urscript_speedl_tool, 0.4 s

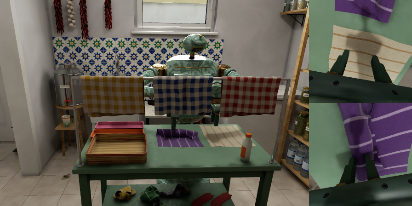R 124 539 1211, -1 100 1, 5 1 -100, 22. L 362 486 1181, 1 100 0, -5 0 100, 50. Base. Camera 596, 0 30 95, 100 -2 0

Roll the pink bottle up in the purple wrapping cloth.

speedl(in_tool([0.002, 0.043, -0.001, 0.00, 0.00, 0.00]), a=5) # right
rq_move(205) # right
speedl(in_tool([0.000, 0.000, 0.000, 0.00, 0.00, 0.00]), a=5) # left
rq_move(138) # left
set_base([0.000, 0.000, 0.000])
